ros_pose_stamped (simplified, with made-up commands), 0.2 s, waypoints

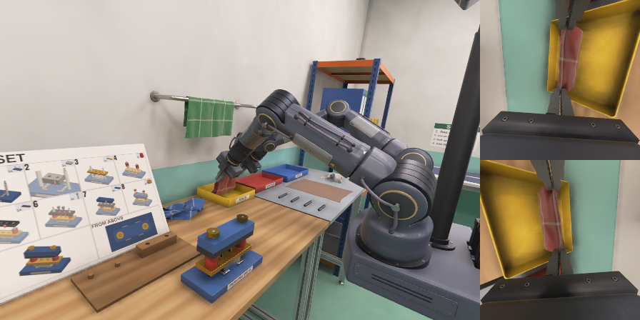R 725 -81 100, 62 9 -78, 78 0 62, 3. L 725 44 100, 61 -9 -79, -79 -1 -61, 2. Base. Camera 45 832 406, 58 -79 -20, -79 -60 9
right_pose: {position: {x: 0.7249, y: -0.0813, z: 0.1002}, orientation: {x: 0.658, y: 0.676, z: 0.262, w: 0.204}}
right_gripper: {position: 0.0031}
left_pose: {position: {x: 0.7245, y: 0.0441, z: 0.1000}, orientation: {x: -0.660, y: 0.676, z: -0.259, w: 0.200}}
left_gripper: {position: 0.0022}
base: {forward: 0.0000, left: 0.0000, turn_left: 0.000}

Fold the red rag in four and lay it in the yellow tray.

right_pose: {position: {x: 0.7165, y: -0.0820, z: 0.0907}, orientation: {x: 0.665, y: 0.682, z: 0.243, w: 0.185}}
right_gripper: {position: 0.0007}
left_pose: {position: {x: 0.7156, y: 0.0441, z: 0.0905}, orientation: {x: -0.670, y: 0.679, z: -0.240, w: 0.181}}
left_gripper: {position: 0.0019}
base: {forward: 0.0000, left: -0.0001, turn_left: 0.000}
